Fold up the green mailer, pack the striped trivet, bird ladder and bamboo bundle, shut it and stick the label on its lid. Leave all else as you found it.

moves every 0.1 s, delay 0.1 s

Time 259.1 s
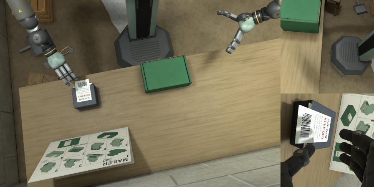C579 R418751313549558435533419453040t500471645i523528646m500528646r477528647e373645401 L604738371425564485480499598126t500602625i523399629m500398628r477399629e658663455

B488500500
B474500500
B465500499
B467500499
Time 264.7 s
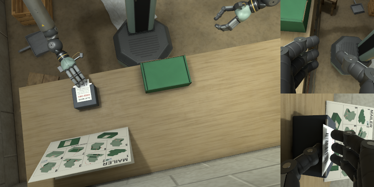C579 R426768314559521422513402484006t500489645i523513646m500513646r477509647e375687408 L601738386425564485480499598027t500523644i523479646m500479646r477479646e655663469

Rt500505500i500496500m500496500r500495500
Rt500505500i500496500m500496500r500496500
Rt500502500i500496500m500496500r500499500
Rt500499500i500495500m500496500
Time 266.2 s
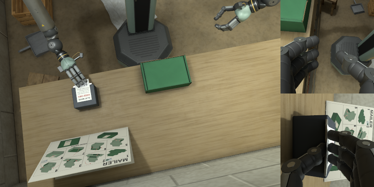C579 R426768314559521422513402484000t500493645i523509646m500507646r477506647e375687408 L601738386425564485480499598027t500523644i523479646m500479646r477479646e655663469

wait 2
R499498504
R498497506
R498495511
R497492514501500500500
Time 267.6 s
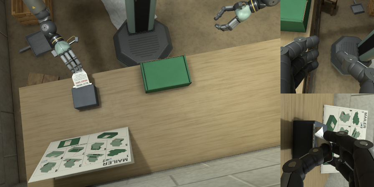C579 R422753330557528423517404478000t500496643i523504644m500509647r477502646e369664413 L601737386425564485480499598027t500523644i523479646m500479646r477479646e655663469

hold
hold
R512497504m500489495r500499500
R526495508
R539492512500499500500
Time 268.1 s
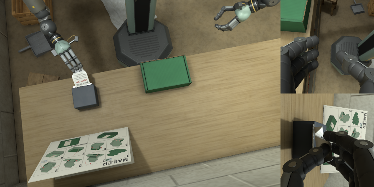C579 R426753331557528423517404478000t500496644i523504644m500509647r477502646e369664413 L600737386425565485480499598027t500523644i523479646m500479646r477479646e655663469

R547491514
R551490514
R551490515
R552490515
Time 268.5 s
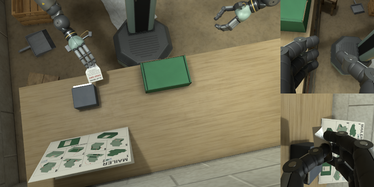C579 R446749336558528423517404478000t500496644i523504644m500509647r477502646e369667412 L601738386425564485480499598027t500523644i523479646m500479646r477479646e655663469

R551491515
R551491515m500488495
R552491516
R551491515
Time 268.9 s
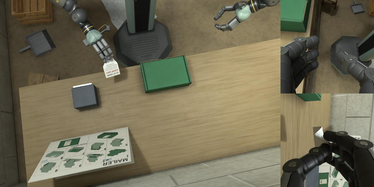C579 R468745343558528423517404478000t500496644i523504644m500509647r477502646e371679411 L601738386425564485480499598027t500523644i523479646m500479646r477479646e655663469

R550490515e514542494
R541491512
R531494509
R516497506
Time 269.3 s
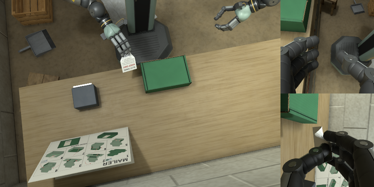C579 R488742348557528423517404478000t500496644i523503644m500509647r477502646e377696410 L601738386425564485480499598027t500523644i523479646m500479646r477479646e655663469

Rt500505498m500487494
hold
hold
hold
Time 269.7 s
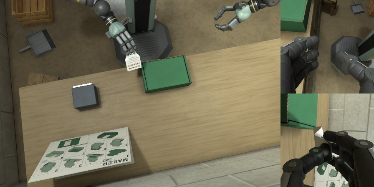C579 R490741349558528423517404478000t500496644i523503644m500509647r477502646e378697410 L601738386425564485480499598027t500523644i523479646m500479646r477479646e655663469

hold
B504501500
B515505500
B529509499
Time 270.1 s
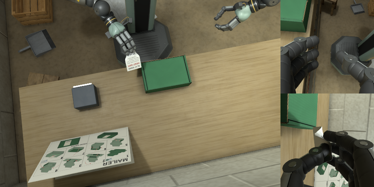C579 R491741349558527423516404478000t500496644i523503644m500509647r477502646e379697407 L601737385425564485480500598027t500523644i523479646m500479646r477479646e657663466

Rr500501501 B538512498
B538512499
B529509499
B514504500
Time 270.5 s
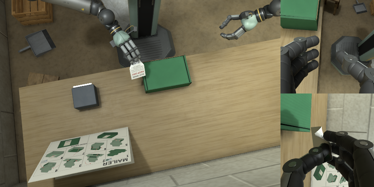C579 R499742333557528423517404477000t500496644i523503644m500509647r477502647e387697394 L609738369425564486480499598027t500523644i523478646m500479646r477478646e664663452

hold
hold
hold
hold
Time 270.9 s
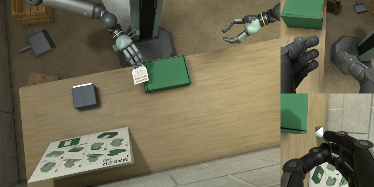C579 R498741334557527423516404478000t500496644i523503644m500509647r477502647e387697394 L609737371425565485480500598027t500523644i523478646m500478646r477478646e664662453

hold
hold
hold
hold
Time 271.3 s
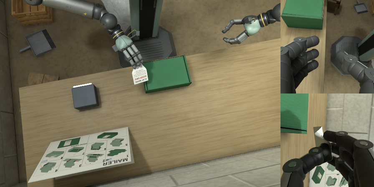C579 R500742332557528423517404478000t500496644i523503644m500509647r477502647e387697393 L610738368425564486480499598027t500523644i523478646m500478646r477478646e665663452

hold
R511502504501502501500
R525505506503503502500
R537507510505505503500
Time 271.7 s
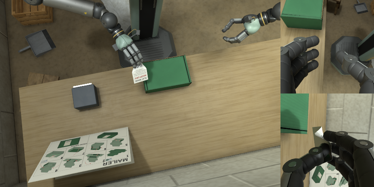C579 R503742334556529422517404476000t500496644i523503644m500509647r477502647e391705394 L609737369425565485480499598027t500523644i523478646m500478646r477478646e665663452

R544509513506506503500
R546509515506506503500t500505498r500499499
R544509514506506504500e570560518
R541508512505506504500e572549519
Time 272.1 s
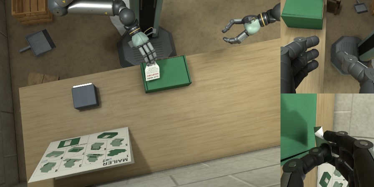C579 R521746339548538421519408467000t500496644i523503644m500509647r477502646e416732400 L610738369425564485480499598027t500523644i523478646m500478646r477478646e665663452

R539508511505505503500e571540528
R532507509504504502500e560528535
R522505507503504502500e546516533
R511502504e526507519
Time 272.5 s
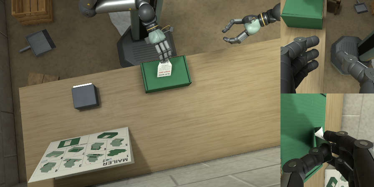C579 R536750343540546421521411459000t500496644i523503644m500509647r477502646e442745413 L610738369425564485480499598027t500523644i523478646m500478646r477478646e665663452

hold
hold
Rr500501500
hold
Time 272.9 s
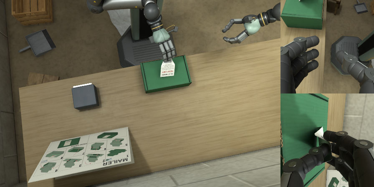C579 R538751343538547420521412458000t500496644i523503644m500509647r477502646e444746415 L610738369425564485480499598027t500523644i523478646m500478646r477478646e665663452

hold
R497499501e499500504 L496500498497506498500
R494499501e496499508 L493500495493512495500
R490500499e493498509 L489501490489518493500
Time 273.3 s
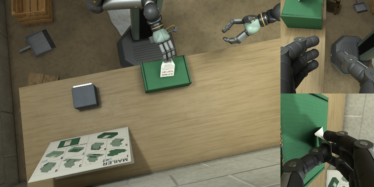C579 R538751343538547420521412458000t500496644i523503644m500509647r477503646e443745417 L609738368425566488486503599027t500523644i523478646m500478646r477478646e665663448

R489500499e491498507 L487501489487522492500
R490499500e492498504 L486501488486524491500
R492499500 L486501488486525491500
L486501489486525491500
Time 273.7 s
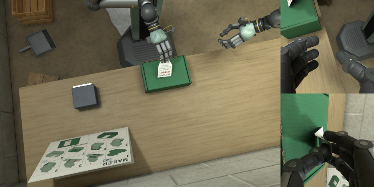C579 R534751343538547420521412458000t500496644i523503644m500509647r477503646e439744419 L604739363432573498521522595027t500523644i523478646m500478646r477478646e665663434

L486501489485525490500
L486501489485524490500
L485501489486524491500
L485501489486524491500
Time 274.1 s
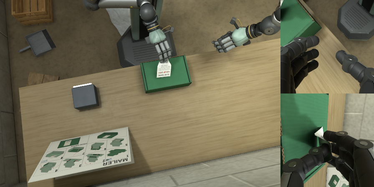C579 R533751343538547420521412458000t500496644i523503644m500509647r477503646e439744419 L599740358444583505557535574027t500523644i523478646m500478646r477478646e664663421

L485502489485525491500
L486502489485525491500e493492474
L486501489486525491500
L486501489486524490500
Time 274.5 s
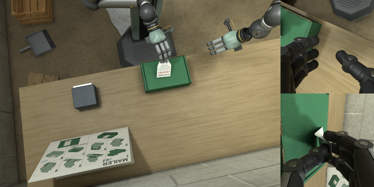C579 R533751343538547420521412458000t500496644i523503644m500509647r477503646e439745419 L593741352458590505584537539027t500523644i523478646m500478646r477478646e660660410

L485501490486524490500
L485501490485524491500
L486502490485524491500
L486502491486524491500
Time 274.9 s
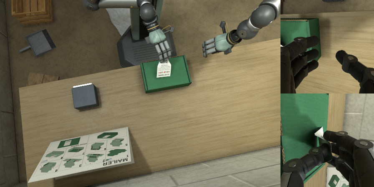C579 R533751343538547420521412458000t500496644i523503644m500509647r477503646e439745419 L588742347472596497596528498027t500523644i523478646m500478646r477478646e656658401

L485502490486525491500
L484502489486525491500e487496480
L480502487487526491500e484494476
L474502484490526491500
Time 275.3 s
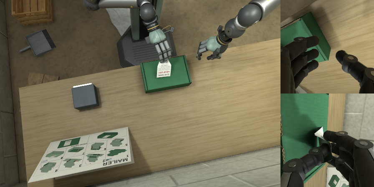C579 R533751343538547420521412458000t500496644i523503644m500509647r477503646e439744419 L582744342482597486590510458027t500523644i523478646m500478646r477478646e651657392

L467503480493526491500
L459504476496526491500
L453504474499525491500
Rm500488494r500501501 L451504474501524491500e442493455
